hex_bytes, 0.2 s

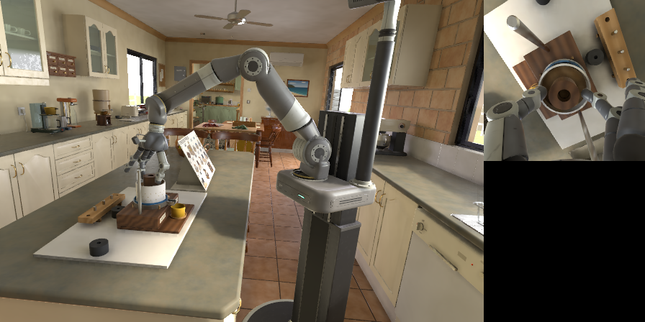R -343 339 1034, -10 99 -14, -83 0 56, 65, tips 0 -45 176, 30 114 166, 0 43 178, -30 112 167. Base. Camera 1426, 1 24 97, 100 -5 0

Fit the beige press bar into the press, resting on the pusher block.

8058017E88008008009178008008008008277D88008008008008297E0800800800
